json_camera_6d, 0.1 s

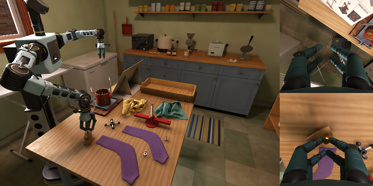R -312 219 966, 1 89 47, 33 -44 84, 12, tips 18 -15 130, 19 14 131, -19 5 128, -19 -6 128. L -368 -358 1529, 0 89 46, 11 46 -88, 20, tips 18 18 131, 19 -18 131, -19 -18 131, -19 18 131. Base. Camera 725, 0 -88 -47
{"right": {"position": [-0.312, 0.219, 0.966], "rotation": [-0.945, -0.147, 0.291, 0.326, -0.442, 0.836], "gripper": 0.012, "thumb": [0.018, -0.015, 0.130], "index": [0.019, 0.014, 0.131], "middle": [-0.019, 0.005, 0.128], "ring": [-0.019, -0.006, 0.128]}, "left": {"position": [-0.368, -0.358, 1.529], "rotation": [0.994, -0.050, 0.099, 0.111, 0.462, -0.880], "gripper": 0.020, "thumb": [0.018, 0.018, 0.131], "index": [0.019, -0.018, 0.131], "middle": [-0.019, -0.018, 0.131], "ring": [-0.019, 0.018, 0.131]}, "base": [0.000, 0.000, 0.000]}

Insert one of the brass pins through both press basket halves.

{"right": {"position": [-0.309, 0.161, 0.951], "rotation": [-0.933, -0.168, 0.317, 0.359, -0.431, 0.828], "gripper": 0.000, "thumb": [0.018, -0.005, 0.127], "index": [0.019, -0.001, 0.124], "middle": [-0.019, -0.002, 0.124], "ring": [-0.019, 0.002, 0.124]}, "left": {"position": [-0.368, -0.358, 1.529], "rotation": [0.994, -0.051, 0.099, 0.111, 0.460, -0.881], "gripper": 0.021, "thumb": [0.018, 0.018, 0.132], "index": [0.019, -0.018, 0.131], "middle": [-0.019, -0.018, 0.131], "ring": [-0.019, 0.018, 0.131]}, "base": [0.000, 0.000, 0.000]}
